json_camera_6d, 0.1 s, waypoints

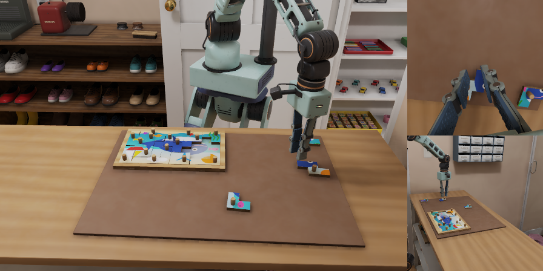R 252 36 949, -1 84 54, -32 -52 80, 24. Base. Camera 618, 0 -84 -54
{"arm": {"position": [0.252, 0.036, 0.949], "rotation": [-0.949, 0.163, -0.270, -0.315, -0.516, 0.797], "gripper": 0.024}, "base": [0.000, 0.000, 0.000]}

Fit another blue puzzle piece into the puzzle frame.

{"arm": {"position": [0.297, 0.054, 0.942], "rotation": [-0.949, 0.170, -0.265, -0.315, -0.503, 0.805], "gripper": 0.024}, "base": [0.000, 0.000, 0.000]}
